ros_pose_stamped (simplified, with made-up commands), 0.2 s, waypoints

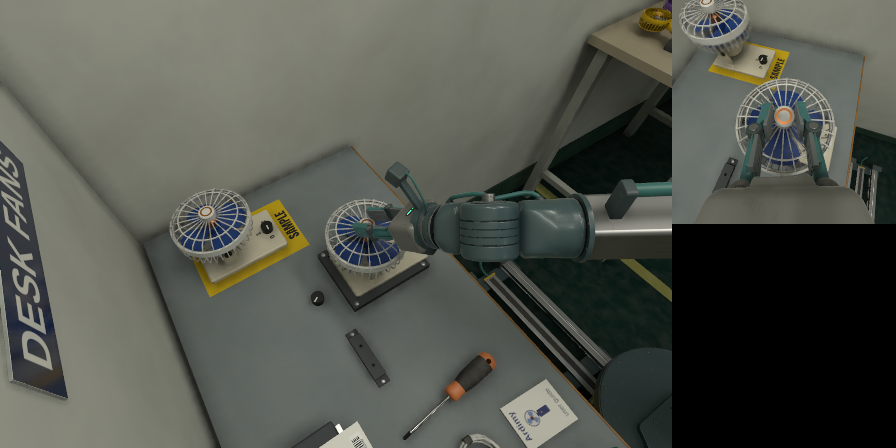R 656 658 964, 75 27 -60, 34 -94 0, 28. Base. Camera 340 892 1518, 51 -27 -82, -52 -85 -4
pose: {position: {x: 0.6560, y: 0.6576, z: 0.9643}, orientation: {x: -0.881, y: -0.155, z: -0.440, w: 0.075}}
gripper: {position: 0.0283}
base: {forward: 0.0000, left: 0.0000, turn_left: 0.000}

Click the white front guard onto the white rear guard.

pose: {position: {x: 0.6560, y: 0.6576, z: 0.9523}, orientation: {x: -0.882, y: -0.153, z: -0.439, w: 0.078}}
gripper: {position: 0.0000}
base: {forward: 0.0002, left: 0.0000, turn_left: 0.000}
